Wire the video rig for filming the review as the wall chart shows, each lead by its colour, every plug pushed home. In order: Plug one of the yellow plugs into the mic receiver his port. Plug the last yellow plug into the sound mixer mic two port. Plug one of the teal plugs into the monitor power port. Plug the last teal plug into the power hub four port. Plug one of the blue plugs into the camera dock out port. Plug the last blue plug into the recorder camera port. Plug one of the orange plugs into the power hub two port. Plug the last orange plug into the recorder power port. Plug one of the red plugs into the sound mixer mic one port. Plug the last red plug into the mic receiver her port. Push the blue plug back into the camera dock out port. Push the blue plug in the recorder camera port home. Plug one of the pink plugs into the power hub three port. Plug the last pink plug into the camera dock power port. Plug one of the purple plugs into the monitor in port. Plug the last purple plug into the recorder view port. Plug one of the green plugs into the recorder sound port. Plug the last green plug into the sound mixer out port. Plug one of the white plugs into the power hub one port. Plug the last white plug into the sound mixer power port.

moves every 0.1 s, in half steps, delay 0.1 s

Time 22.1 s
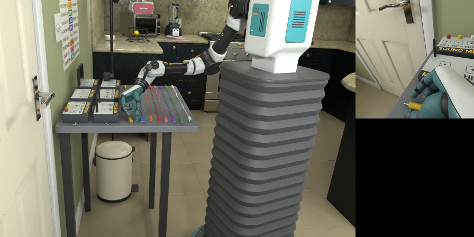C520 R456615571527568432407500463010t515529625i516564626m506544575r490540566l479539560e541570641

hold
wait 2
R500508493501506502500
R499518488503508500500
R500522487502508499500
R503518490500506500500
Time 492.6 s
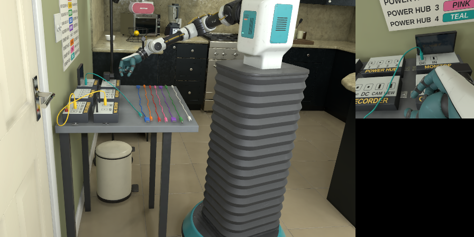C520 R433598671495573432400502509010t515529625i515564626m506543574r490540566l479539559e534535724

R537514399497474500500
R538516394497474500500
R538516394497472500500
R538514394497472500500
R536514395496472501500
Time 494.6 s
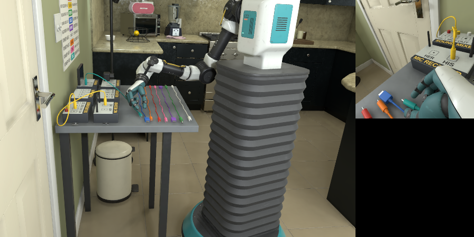C520 R462615594542568440418500443010t515529625i515564626m506543574r490540566l479539559e538587664

hold
hold
R500500503
hold
hold
hold
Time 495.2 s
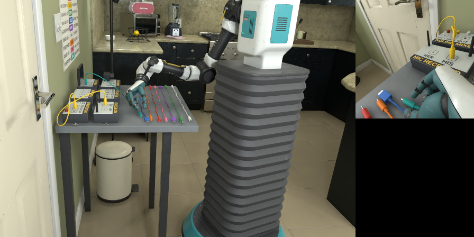C520 R462615594541568440418500443010t515529625i515564626m506543574r490540566l479539559e538587665

R500498497500504500500
R501502494500508500500
R502504493500512500500
R502504493500512500500
R504504495500512500500
R504504495502512499500
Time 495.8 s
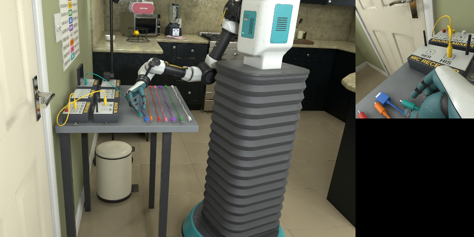C520 R462616593537568437414500449010t515529625i515564626m506543574r490540566l479539559e540588664

R502504493500512500500
R502504493501512502500
R502504493501512502500
R502504493500512500500
R502506493500510500500
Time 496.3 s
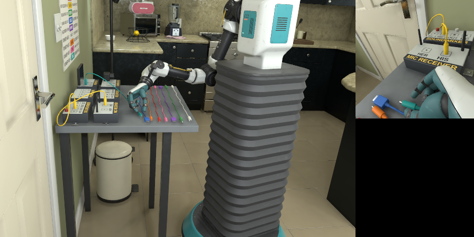C520 R462618592531568434409500458010t515529625i515564626m506543574r490540566l479539559e545590662

R504510495500508500500
R503510498
R502510499
R502510499
R502508499
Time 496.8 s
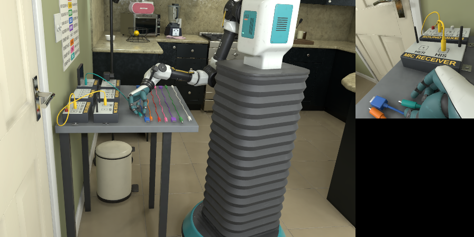C520 R462621591527568432407500463010t515529625i515564626m506543574r490540566l479539559e547591660

R502506499
Rt498500499
hold
Rt497500499
hold
Rt498504500i501494500
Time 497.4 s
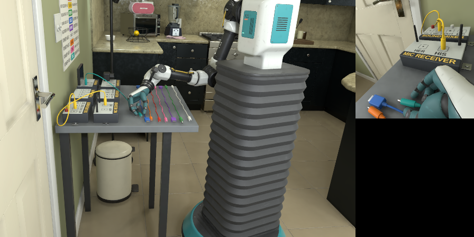C520 R462622591527568432407500463010t517529624i515564626m506543574r490540566l479539559e547591660

hold
Ri501494500
Rt498505500i501494500
Ri500494500
Rt497505500i500494500
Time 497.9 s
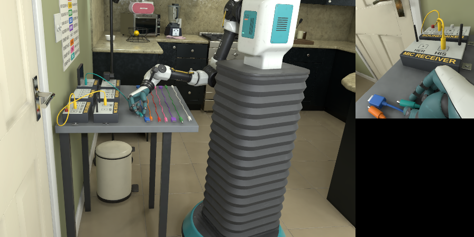C520 R462622591527568432407500463004t518531625i516556626m506543574r490540566l479539559e547591660

Rt497502499i500497499
Rt498509498i502491497m500500499
Rt498515496i502487496m500500497r500500498l500500497
Rt499518495i502485495r500500497
Rt499519494i502485494m500500497
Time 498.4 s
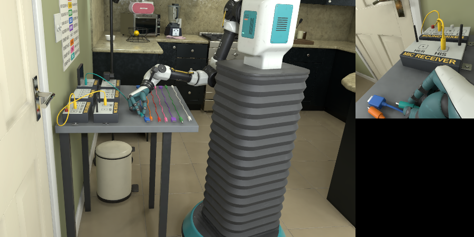C520 R462621591527568432407500463002t517531625i517551625m506543572r490540565l479539558e547591660

Rm500500497r500500497l501500498
R503502498t499520494m500500497r500500497l501501498
R503498498
R502496499t499515496i497496498m500500497r500500497l500500498
R502492499t500511498i496500500r499501498l500500498
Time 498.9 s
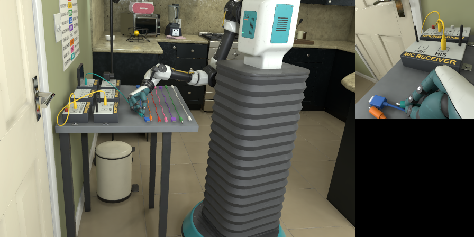C520 R462621591527568432407500463000t515535625i523542623m506543568r491540560l479540555e547591660

R500488500i496498499m500501499
R501486502r499502500l500501500
R502484499t502508497i500493497m500500501l500500501
Rt502505499i499500500r500501501
Rt502507498i500498499m500500502r500500502l500499502
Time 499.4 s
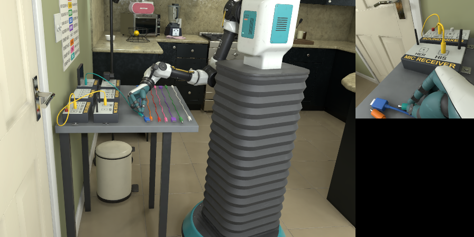C520 R462618591527568432407500463000t513537625i517547624m506544567r490541559l478541554e547591660

R502496499t503513496i502493497m500500501r500500501l501500500
Rt503513496i502490496m500500499r500501499l500501499
Rt503513496m500500497r500500498l500500498
R504492505t503507497i500496498m500500499r500499500l501500500
R506488508t502497499i499507500m500500505r500499504l501499504
R507484510t502490500i498518502m500499508
